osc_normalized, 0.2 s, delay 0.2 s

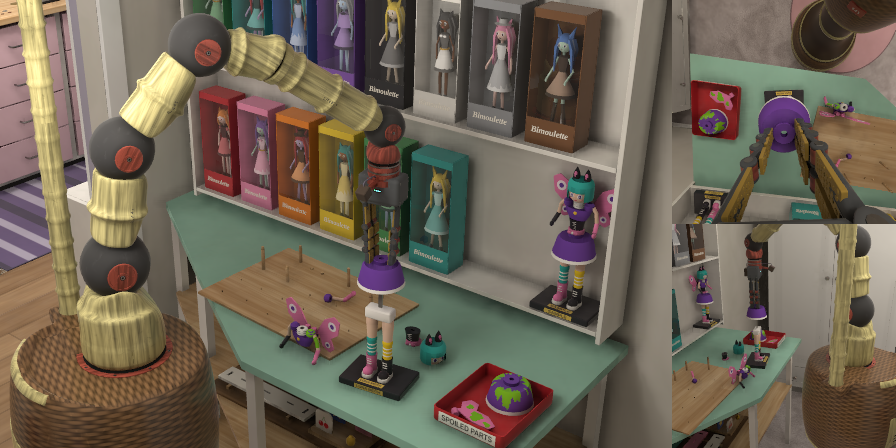R 580 -29 1097, -1 -1 -100, -57 82 0, 32. Base. Camera -323 -1654 2064, 40 81 -44, 90 -44 -1

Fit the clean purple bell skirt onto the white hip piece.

[-0.002, 0.002, -0.031, 0.000, 0.000, 0.000, 0.60, 0.000, 0.000, 0.000]
